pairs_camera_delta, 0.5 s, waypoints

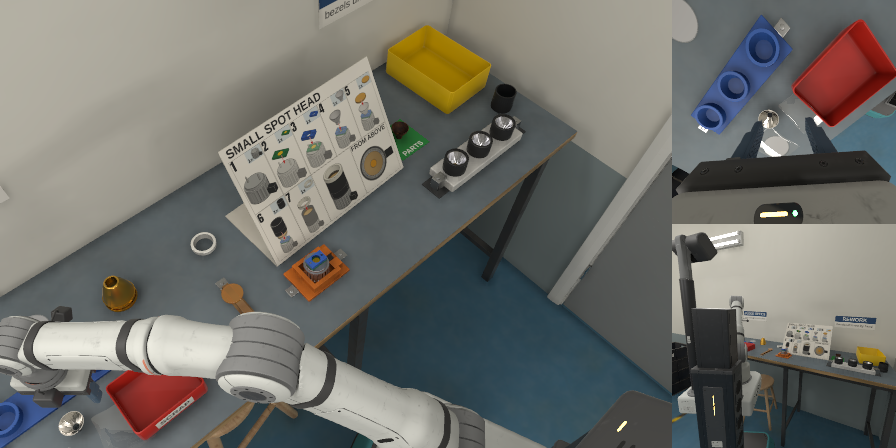R -455 300 999, -1 57 82, 100 1 1, 60. Base. Camera 1120, 1 -56 -83

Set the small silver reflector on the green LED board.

position x=-41 y=+59 z=+34 rotation rx=+0.2 ry=-4.9 rz=-6.0 grip=+1 | base forward=+0 left=+0 turn_left=+0.0
